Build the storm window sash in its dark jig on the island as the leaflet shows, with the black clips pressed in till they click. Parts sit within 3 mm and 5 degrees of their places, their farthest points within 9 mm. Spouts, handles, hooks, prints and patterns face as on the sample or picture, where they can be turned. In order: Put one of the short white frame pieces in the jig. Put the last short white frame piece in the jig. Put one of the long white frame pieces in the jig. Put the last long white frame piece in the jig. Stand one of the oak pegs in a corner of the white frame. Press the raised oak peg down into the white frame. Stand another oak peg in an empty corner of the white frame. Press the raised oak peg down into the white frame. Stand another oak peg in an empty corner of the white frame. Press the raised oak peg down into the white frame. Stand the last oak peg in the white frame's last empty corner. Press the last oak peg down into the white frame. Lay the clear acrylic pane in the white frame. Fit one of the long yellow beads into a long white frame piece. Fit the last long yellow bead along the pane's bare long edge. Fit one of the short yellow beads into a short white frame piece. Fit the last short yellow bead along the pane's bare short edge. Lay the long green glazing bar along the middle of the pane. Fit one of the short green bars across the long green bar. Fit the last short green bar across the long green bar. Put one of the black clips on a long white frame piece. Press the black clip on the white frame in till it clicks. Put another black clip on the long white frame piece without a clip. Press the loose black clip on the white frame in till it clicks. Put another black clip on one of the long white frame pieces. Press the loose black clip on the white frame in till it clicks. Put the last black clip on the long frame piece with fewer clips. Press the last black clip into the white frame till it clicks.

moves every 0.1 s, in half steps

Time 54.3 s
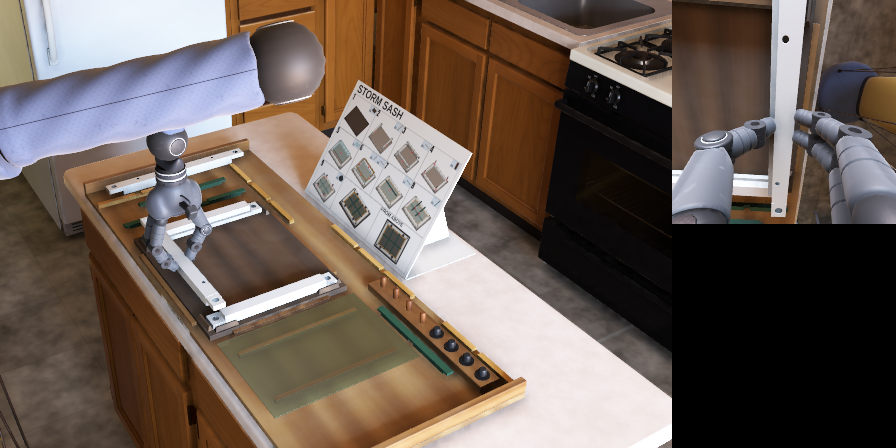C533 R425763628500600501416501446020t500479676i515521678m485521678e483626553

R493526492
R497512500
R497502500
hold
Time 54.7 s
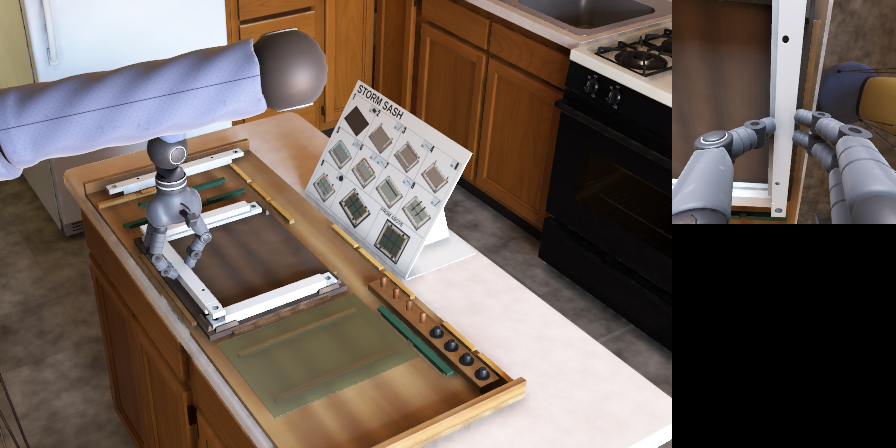C533 R424768627500600501416500446020t500479676i515521678m485521678e483630553

hold
hold
hold
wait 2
R496502502
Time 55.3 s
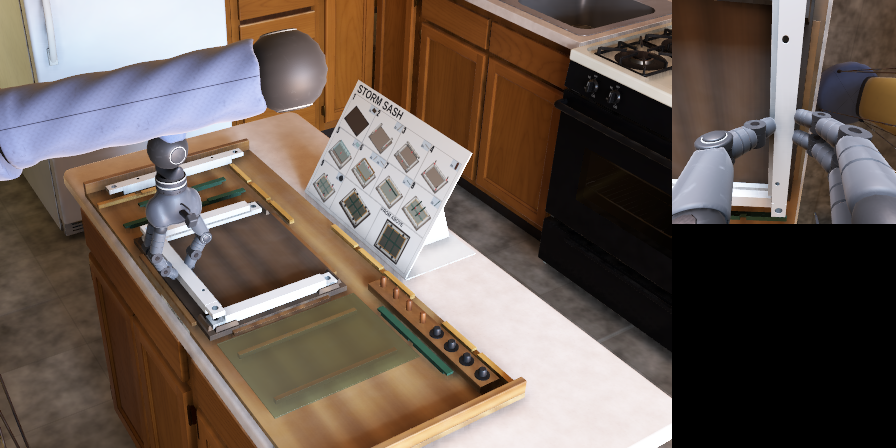C533 R424768627500600501416500446020t500479676i515521678m485521678e483630553

R495506504499502502500
R495510504
R496510502
R497510500
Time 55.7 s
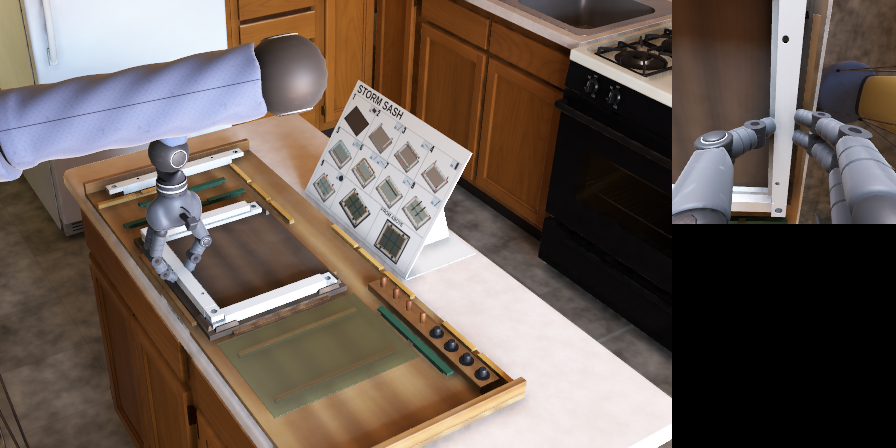C533 R424770628499600500415499447020t500479676i515521678m485521678e483632554

R499508502
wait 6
R497498500t500510497i500492498m500492498
Rt500501500i500499500m500499500
Rt500498500i500501500m500501500
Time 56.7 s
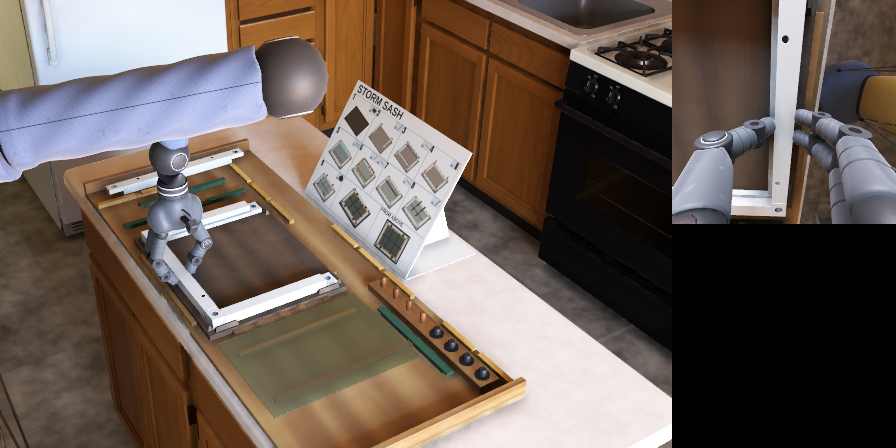C533 R424771628499600500415499447022t500477677i515522678m485522678e484633555

Rt500497500i500503500m500503500
Rt500497500i500504500m500504500
Rt500494500i500506500m500506500
Ri500504500m500504500
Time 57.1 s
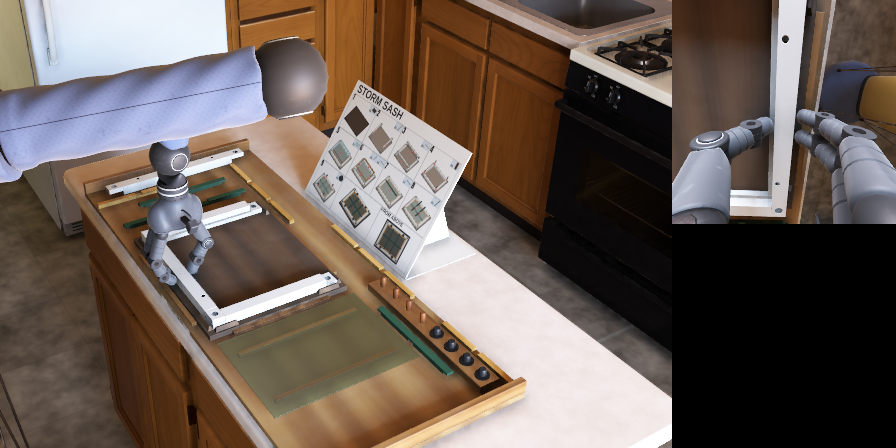C533 R424772628499600500415499447032t500472677i515527678m485527678e484633555

hold
hold
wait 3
R497486500
R496474502
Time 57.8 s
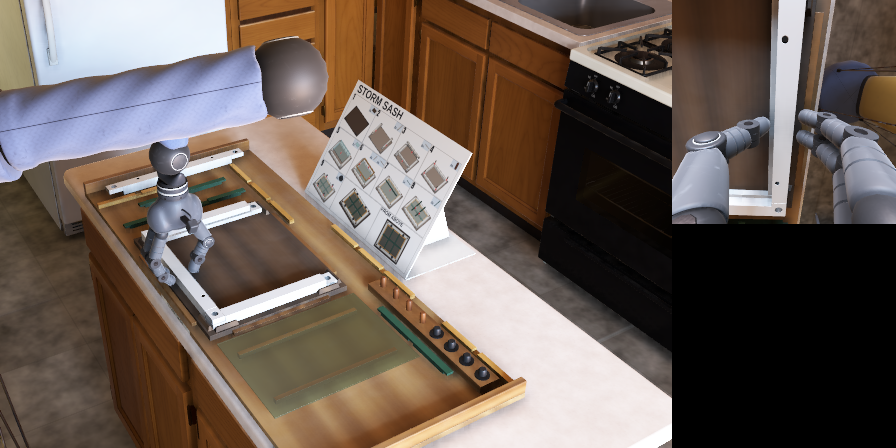C533 R424771628499600500415499447036t500470677i515528678m485528678e483632554

R495454514500506497500
R494442528498512499500i500501500e491458513
R490456555500522500500e487468535
R485478578500532500500
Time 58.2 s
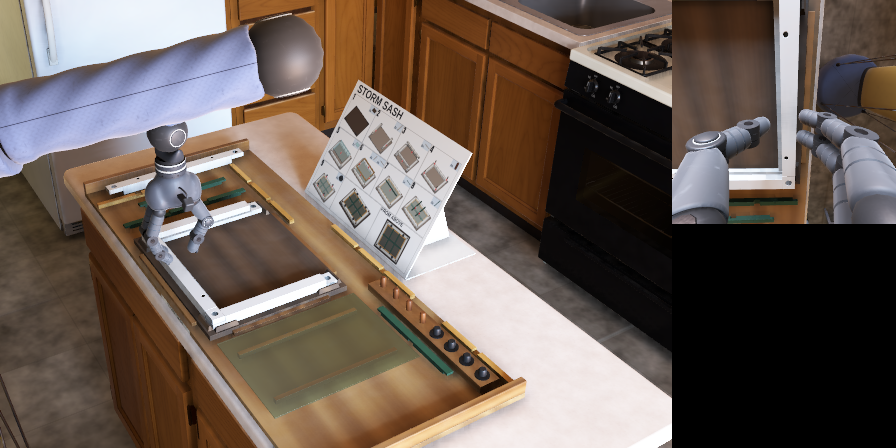C533 R424761632499600500412500453036t500470677i515529678m485528678e481625559

R485492588500536500500
R485496591500536500500
R485498588500536500500
R483498587501536498500e478512571
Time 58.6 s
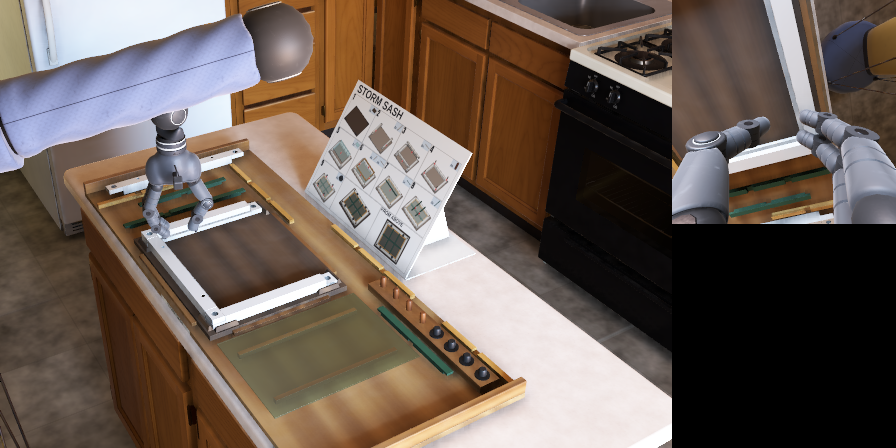C533 R420760654499600500402499482036t500470677i515529678m485528678e477627575

R483498587501536498500
R482496589501536498500
R485498588501536498500
R485498588501536498500
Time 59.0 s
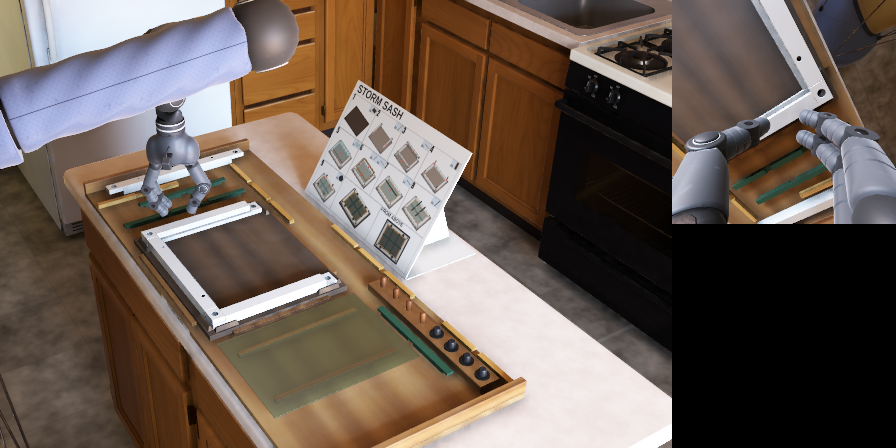C533 R417760674499600500401499511036t500470677i515529678m485528678e471631591

R483498587501536498500e468514564
R483498587501536498500
R485496588501536498500
R485498588501536498500
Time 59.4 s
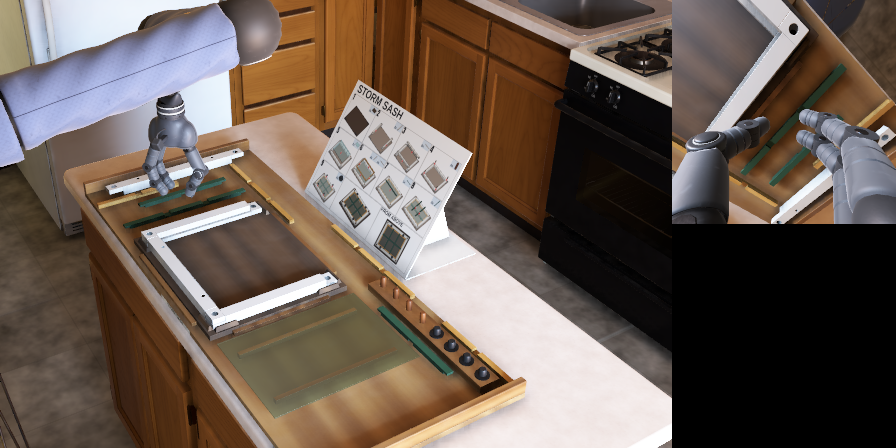C533 R414760694499600499408500538036t500470677i515529678m485528678e463634606

R483500587501536498500e453500567
R483498587503536500500e449486567
R485496588504536498500e447498565
R483498587501536498500
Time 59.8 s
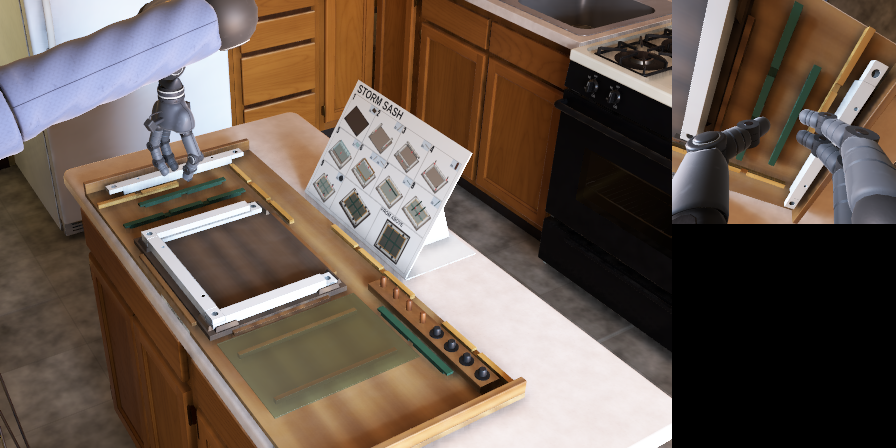C533 R411760713499600500422500563036t500470677i515529678m485528678e452633621

R485500588501536498500
R486504584501534498500
R486520569501528498500
R491536550501520498500
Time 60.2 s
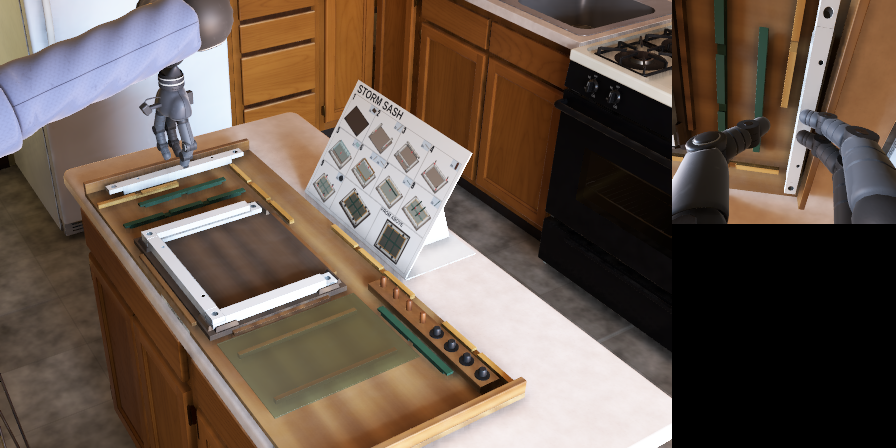C533 R409762732499600499441500580036t500470677i515529678m485528678e440641634

R494538525504510498500
R497526508504504498500
R500512497
hold
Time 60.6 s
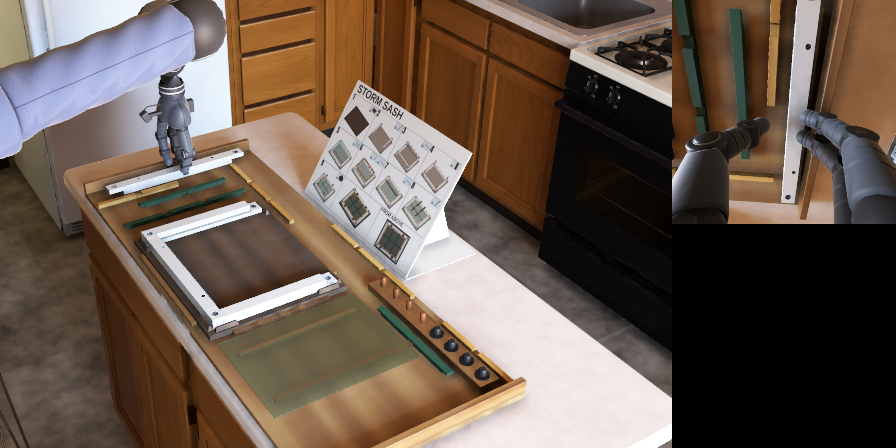C533 R408768736500600500445500584036t500470677i515529678m485528678e438646637

hold
hold
hold
hold
hold
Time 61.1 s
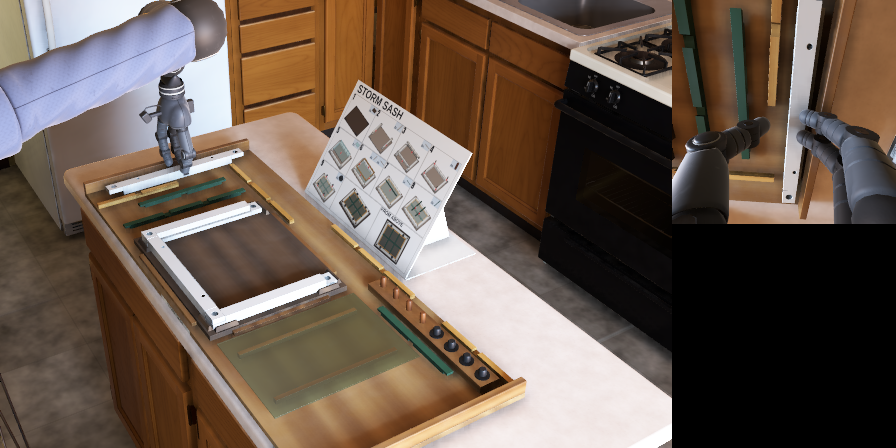C533 R408769735500600501445500583036t500470677i515529678m485528678e438646637

R492502507
R488506513
R489510512
R494514505500500500500e491510509
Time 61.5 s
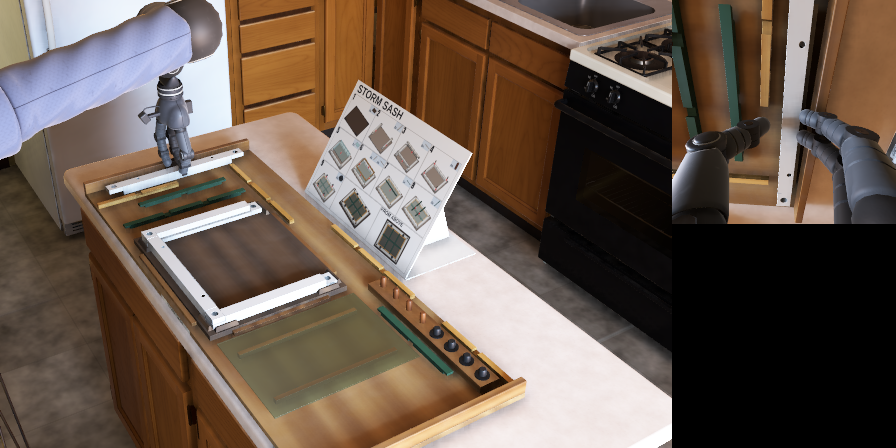C533 R407770737500600500445500583036t500470677i515529678m485528678e436648639

R497510498
R502502494m500501500
R504500488i500501500m500502500
R507498483
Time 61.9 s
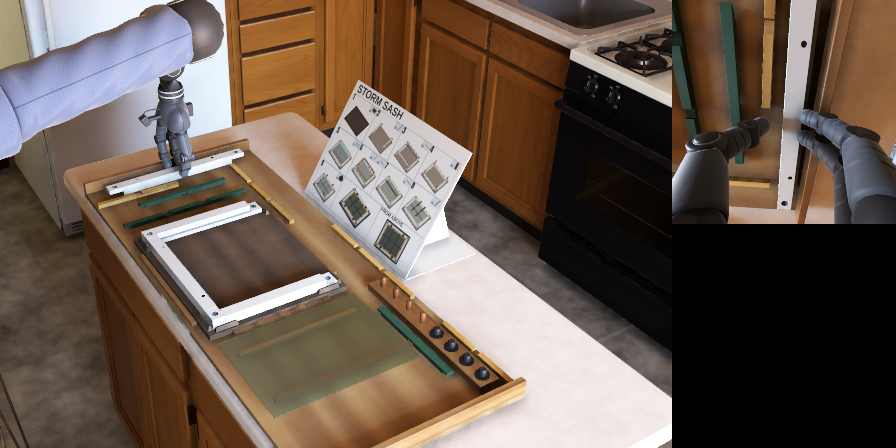C533 R407771736500600501445499583037t500470677i515530678m485530678e436648638

R511500481
R510500483
R501498491
R495498504
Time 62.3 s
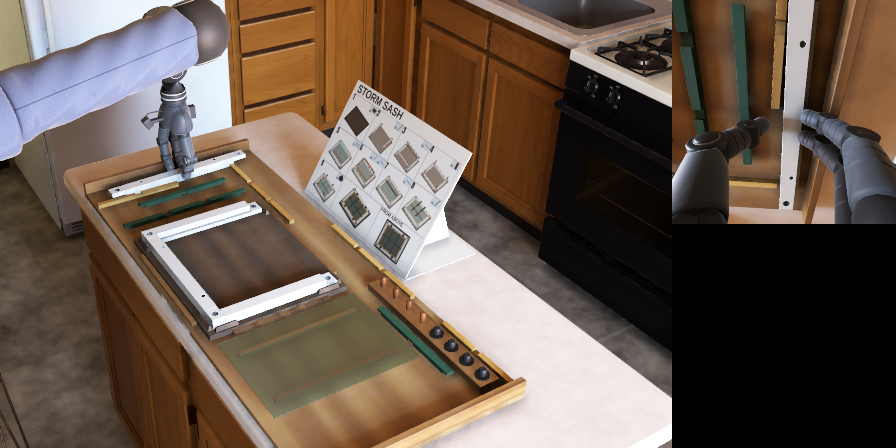C533 R409771734500600501445499583037t500470677i515530678m485530678e439647636

R491504509i500498500m500499500
R491508509i500499500m500499500
R495510504
R497510500
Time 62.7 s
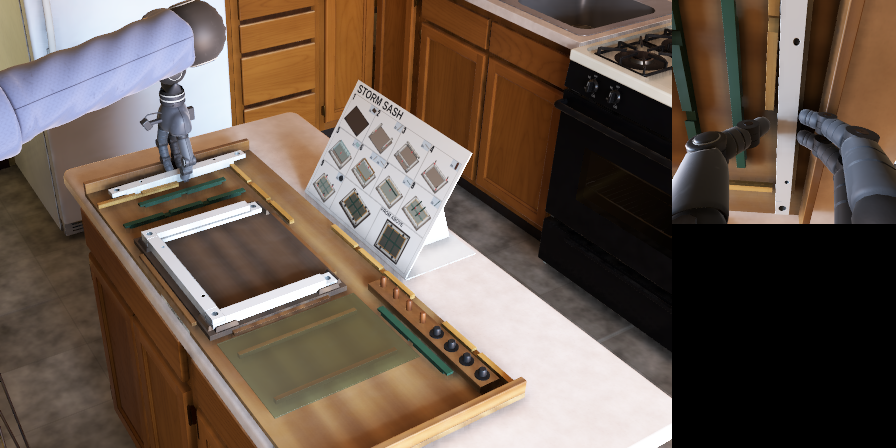C533 R408774735500600500445500583036t500470677i515529678m485528678e437649637

hold
hold
Ri500501500
Rt500506500i500495500m500496500
hold
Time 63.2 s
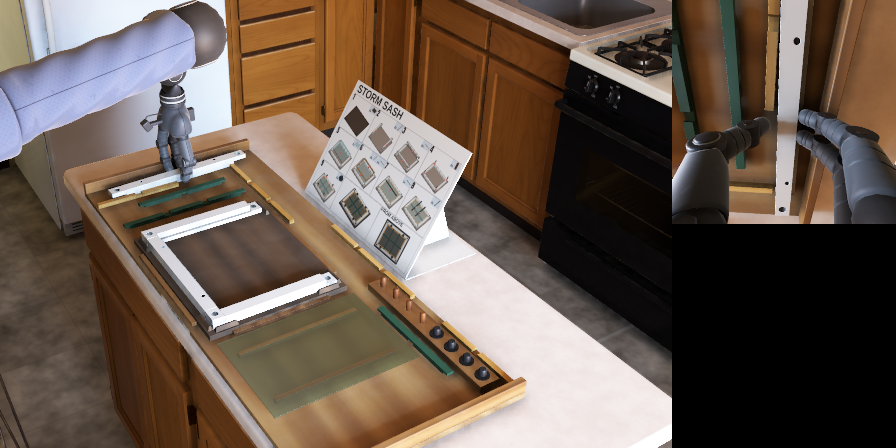C533 R408774735500600501445499583034t500471677i515528678m485527678e438649637

Rt500506500i500495500m500501500
Rt500506500i500495500m500502500
Rt500505500i500495500
Rt500502500i500499500
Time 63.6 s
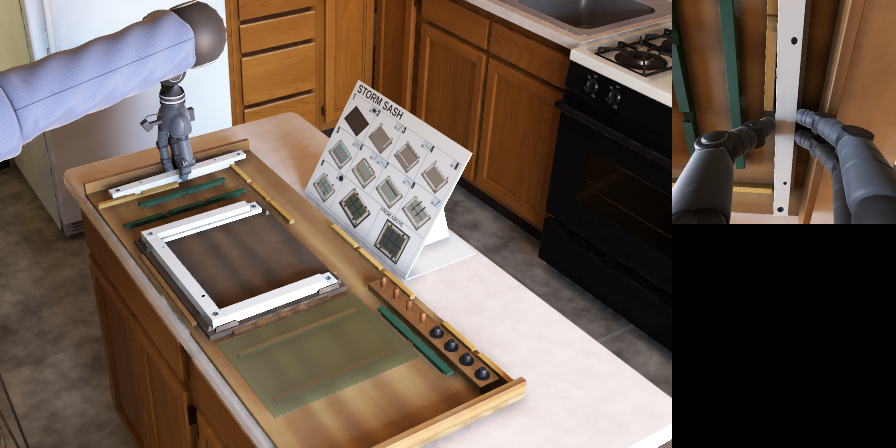C533 R408774735500600501445499583024t500478677i515524679m485526678e437650637

Rt500506497i500493497m500495499
Rt500513494i500487495m500489497
Rt500519492i500483494m500485496
Ri500483494
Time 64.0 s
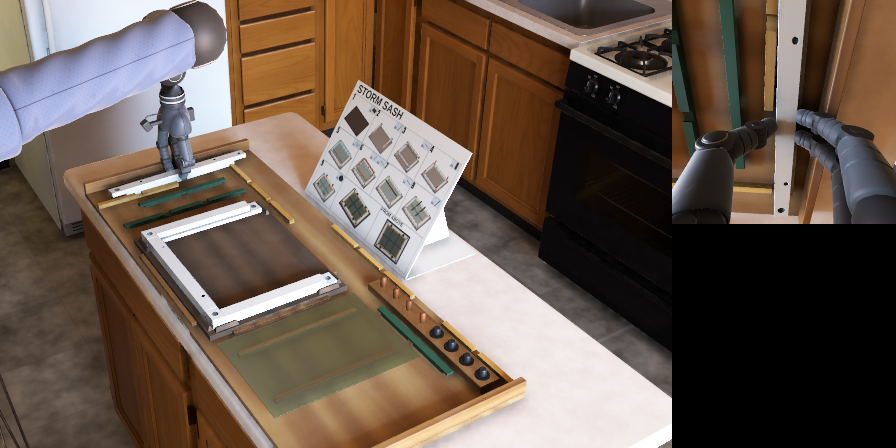C533 R408774735500600501445499583021t500480676i515524679m485525677e437650637

Rt500517493
Ri500482493
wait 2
R500488497
R500474497
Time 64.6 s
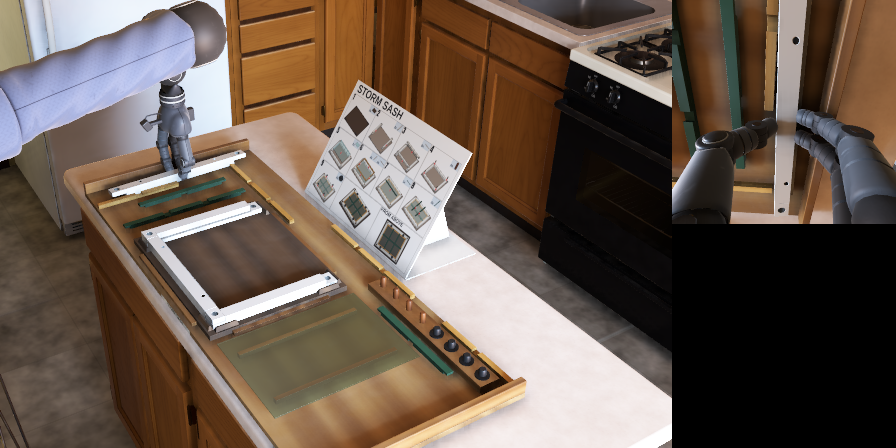C533 R408773735500600501445499583020t500481675i515524679m485524678e438649637

R505450494500496500500
R512434484499490502500e513456485
R530438465499480502500e527446470
R546456447500470500500
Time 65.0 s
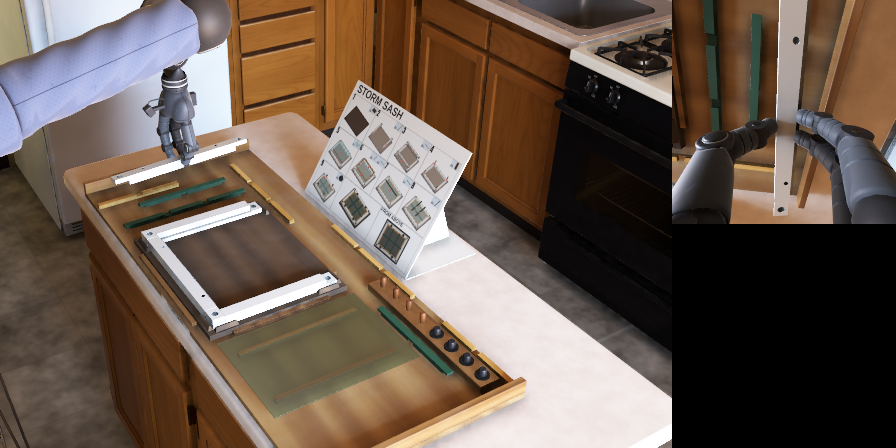C533 R412762731500600500438499578020t500481675i515524679m485524678e442639633

R555476439500464500500
R559490437497464500500
R558498438497464500500
R555498439500464500500e541480448
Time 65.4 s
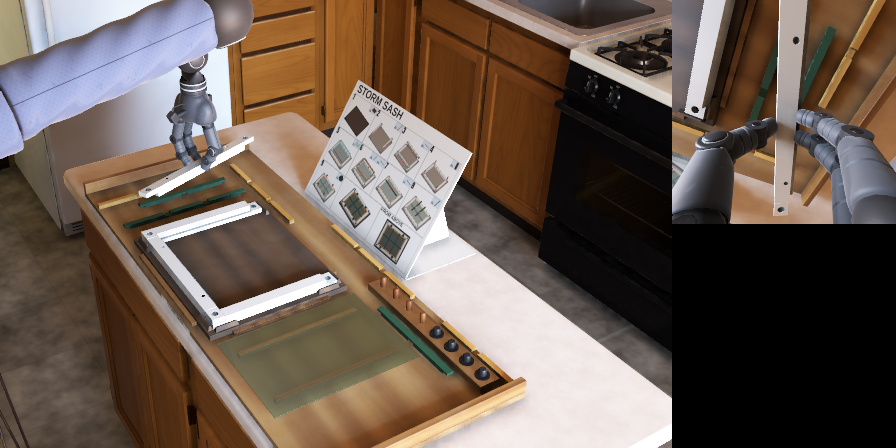C533 R423759719500600500421500561020t500481675i515524679m485524678e452633620

R555496439500464500500t500515494i500481493m500486495e537474446
R555496439500464500500e535476446
R555498439498464499500
R555496441498464499500
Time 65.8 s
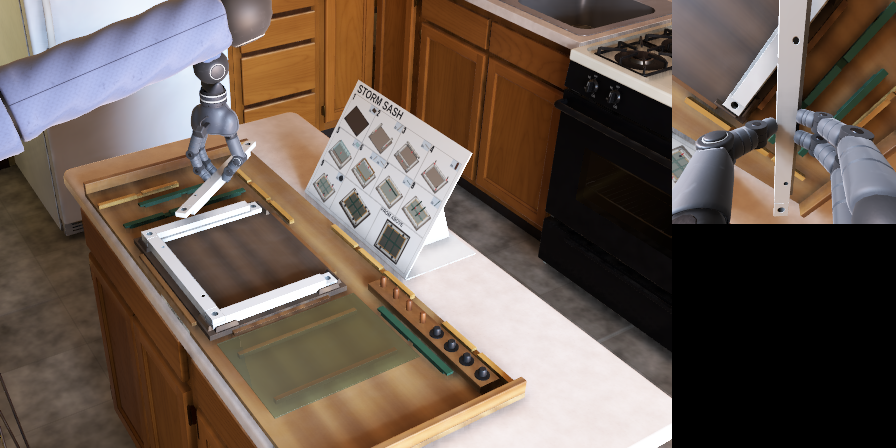C533 R436759706500600501407500536020t500481676i515524679m485524677e461626607

R554498440499462502500
R557498440499464502500e527478446
R557496440498464499500
R554496440498464499500
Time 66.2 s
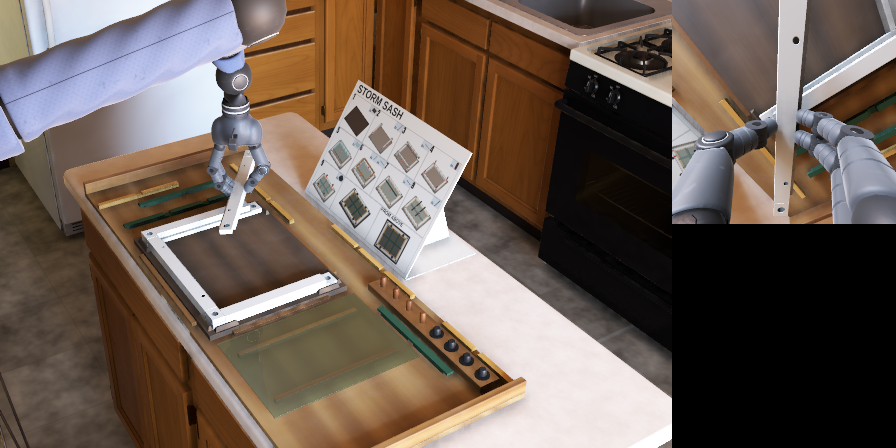C533 R451759691500600500400500504020t500481676i515524679m485524677e467621595

R552498439500464500500
R557496440500464500500
R555496439500464500500e517480450
R555496439498464499500e523498442
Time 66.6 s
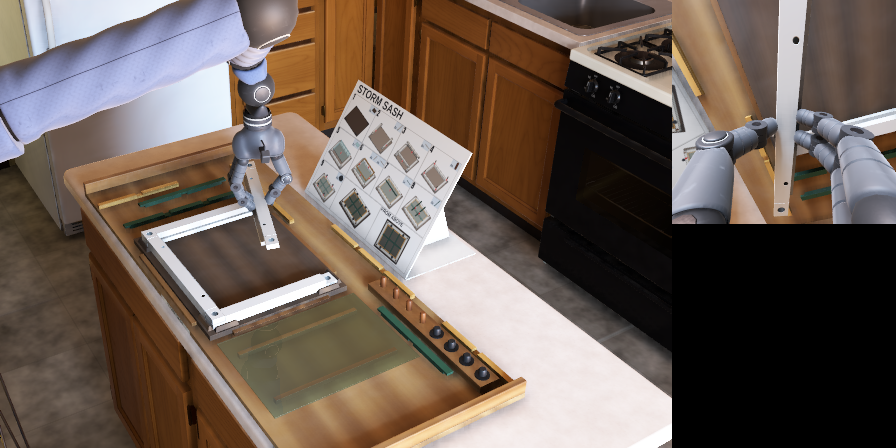C533 R464759677500600501403500476020t500481676i515524679m485524677e472617582

R554496443500464500500e528518438
R553504442500464500500e525516439
R544516450498470499500e524532451
R533532462498478499500e521546468
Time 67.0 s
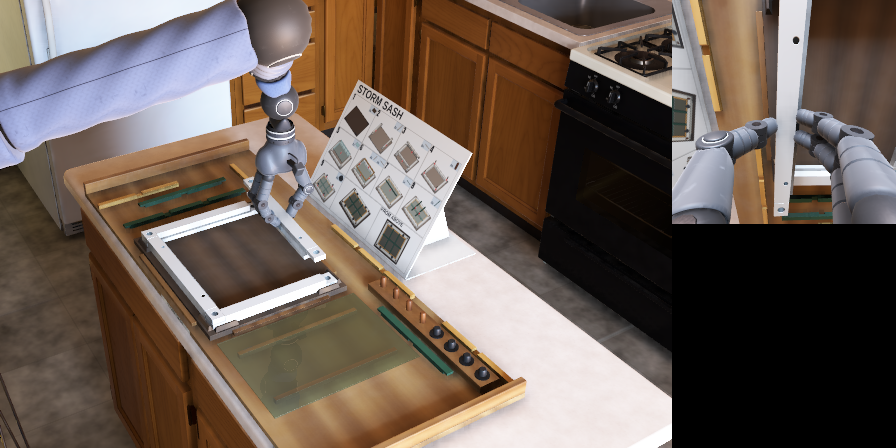C533 R476761664500600501413500452020t500481676i515524679m485524677e478620569

R517536480498488499500
R502526497
R496510502
R494500501500500500500
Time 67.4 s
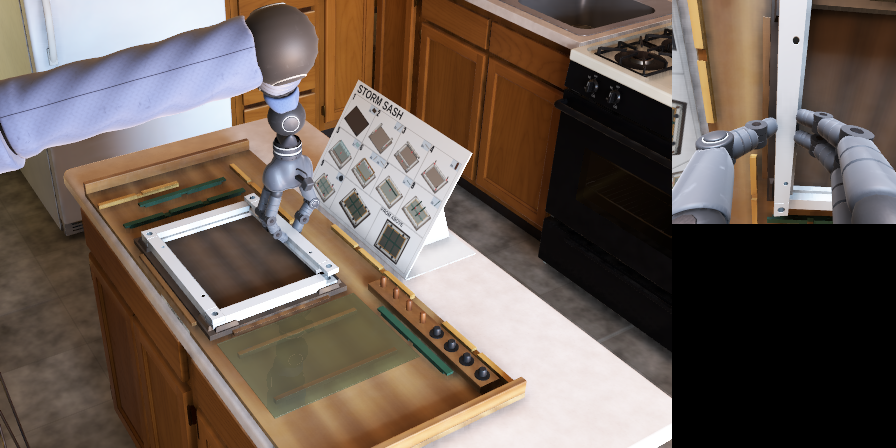C533 R479767662500600500415500447020t500481676i515524679m485524677e479625568

hold
hold
hold
hold
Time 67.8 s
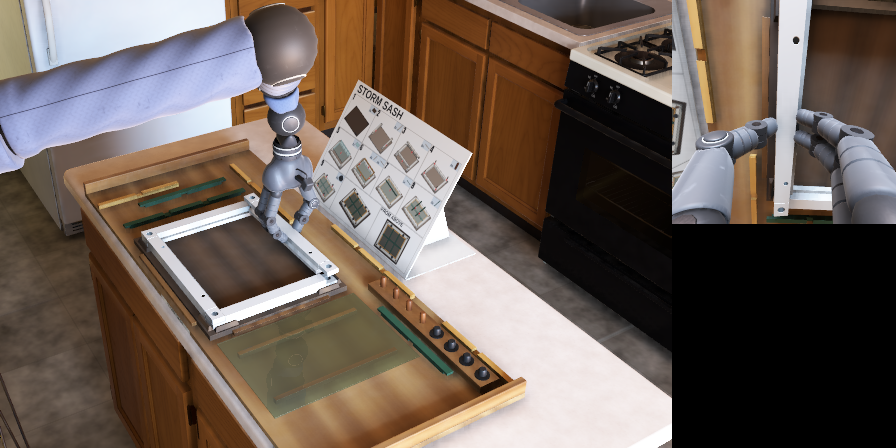C533 R479767661500600500415500447020t500481676i515524679m485524677e479625567

hold
hold
R499498502500500503500
R500500503498502506500
R500502503496502509500
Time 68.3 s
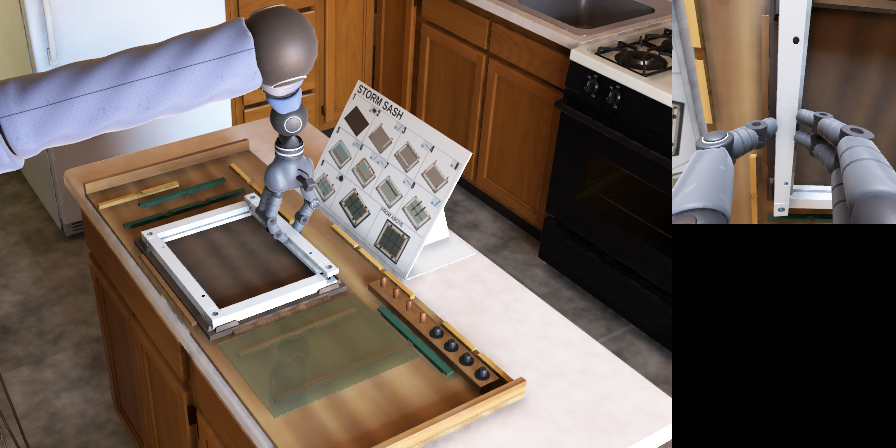C533 R479768662498600500415499447020t500481676i515524679m485524677e479626568

R499502504496502509500
R500506503496502505500
R497510500499500502500t500514495i500480492
R494510498
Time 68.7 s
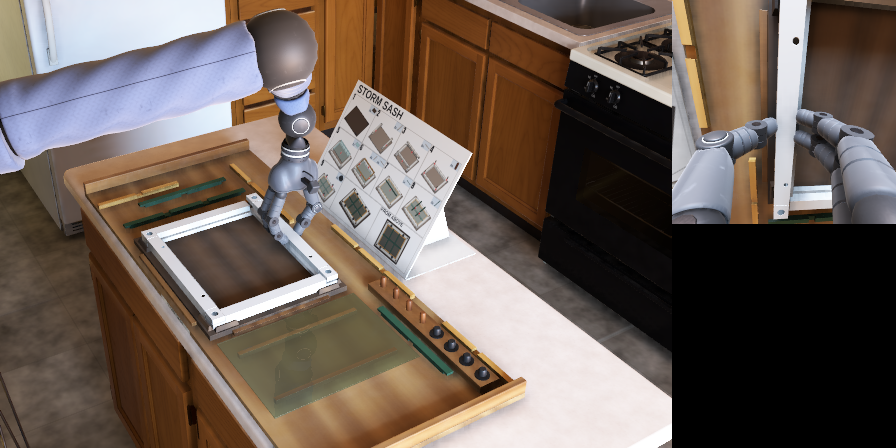C533 R479770662493600497415492448020t500481676i515524679m485524677e479629570

R495510496
R496510499
hold
hold
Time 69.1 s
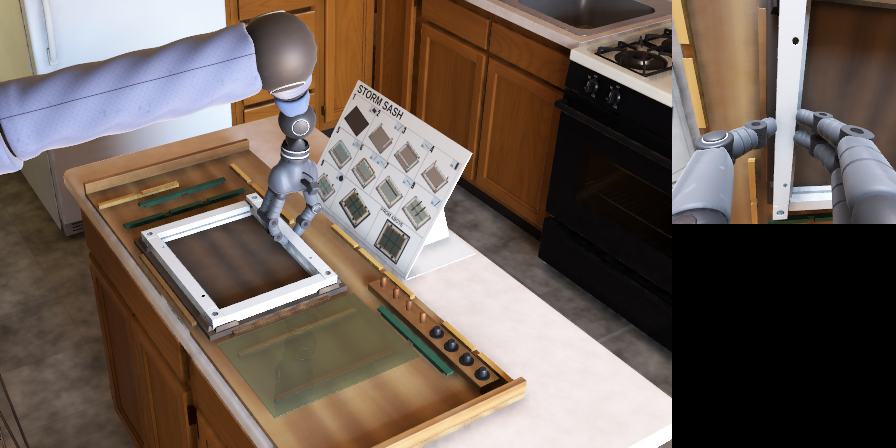C533 R479770662492600498415492448020t500480676i515524678m485523677e479629569

hold
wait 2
R496506499500500500500
R496502499503500500500
R498498499503500500500
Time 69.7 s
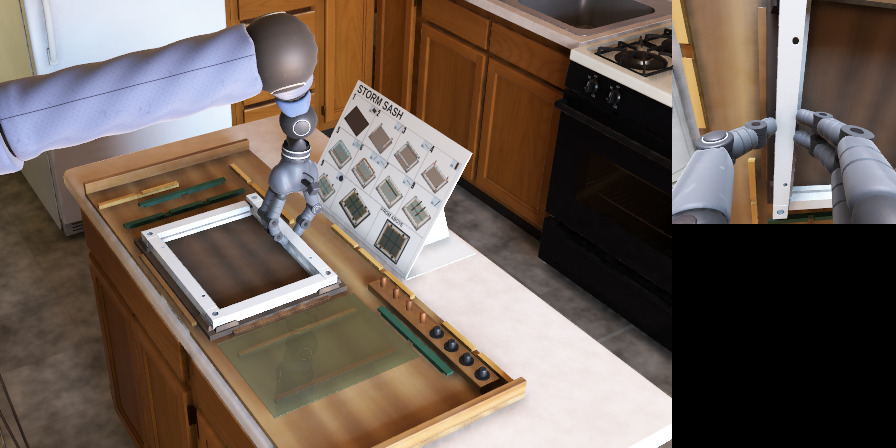C533 R479770662492600499415492448020t500480676i515524678m485523677e480629568

R498496499502500501500
R497496498
R497498498
R497500500500500497500
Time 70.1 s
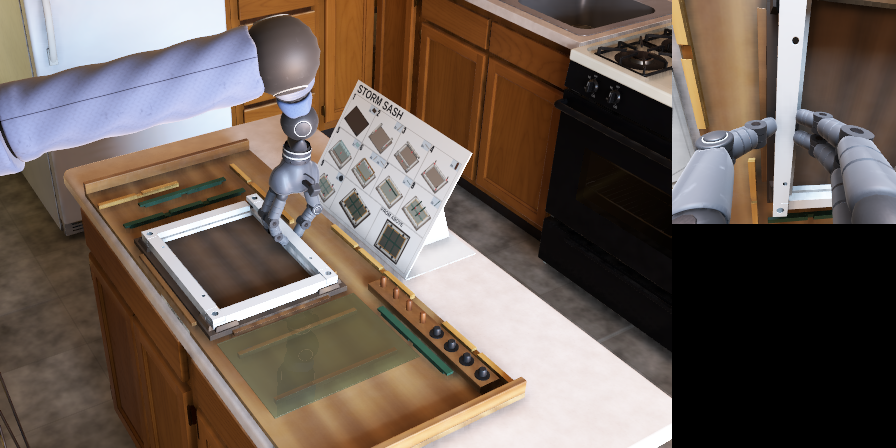C533 R480770662491600499415492448021t500480676i515524678m485523677e480629567

R496504502498500496500
R494504501
R496502502498500499500
R496500502
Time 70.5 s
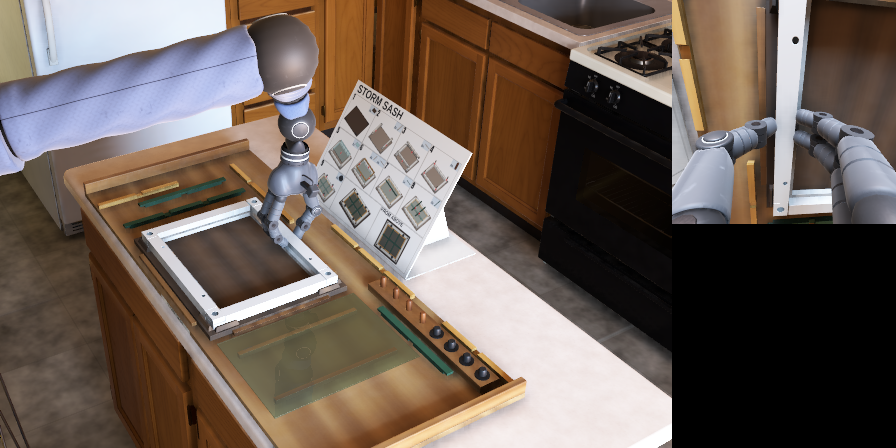C533 R479771662493600498415493448021t500480676i515524678m485523677e480630569

hold
R497498500500500500500
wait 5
Rt500508498i500490497m500494498
Rt500501500i500499500m500499500
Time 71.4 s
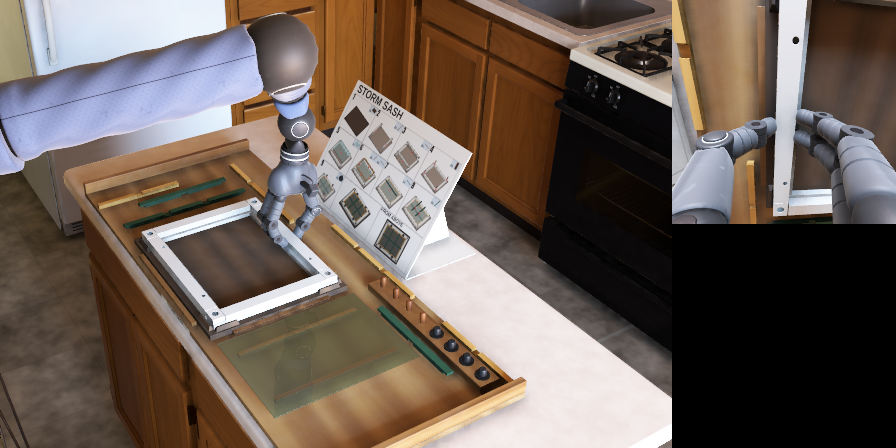C533 R479771662493600497415493448021t500480676i515524678m485524677e479630570

Rt500498500i500502500m500501500
Rt500497500i500503500m500502500
Rt500496500i500504500m500503500
R497498500t500493500i500504500m500505500
Ri500502500
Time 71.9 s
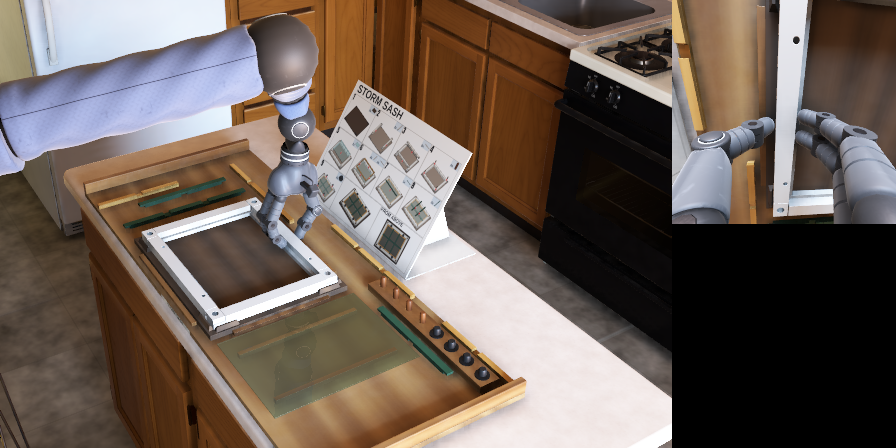C533 R479771662493600498415493448029t500476676i515527679m485527678e479630570

Rt500496500m500501500
Rt500498500
hold
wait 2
R497486500
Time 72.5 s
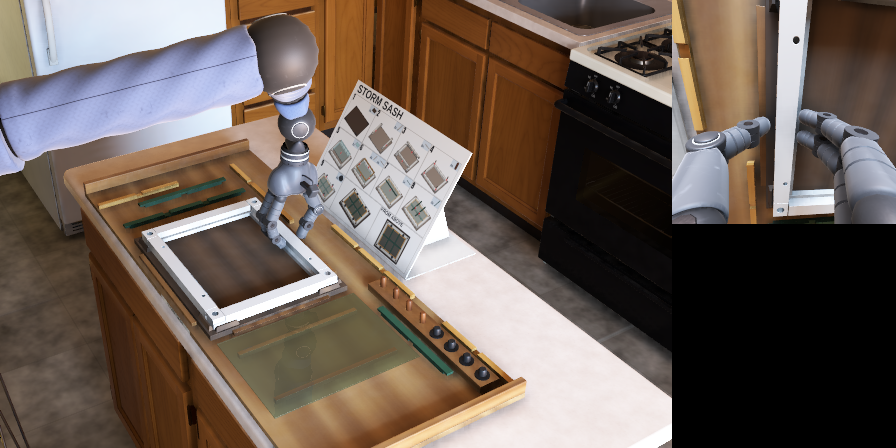C533 R479771662493600498415493448036t500470677i515529679m485529677e480630570

R498474499
R509458491
R523450479t500504500i500495499m500497500e500470480
R547464460500500497500t500505500i500494499e504476464
